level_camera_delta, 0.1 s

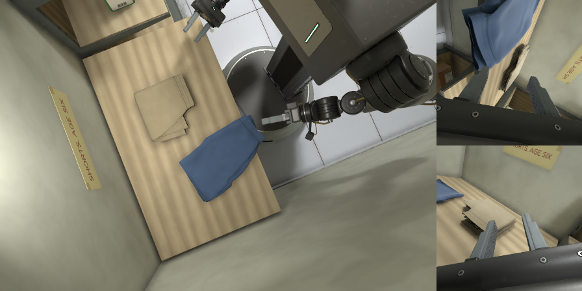R -87 1069 455, -58 3 -81, -68 -57 46, 40. L 177 1140 167, -92 37 -14, -35 -92 -18, 62. Base. Camera 1226, 0 100 7, 100 0 0

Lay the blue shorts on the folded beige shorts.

R500500500 L509515488498496504500 B500500500
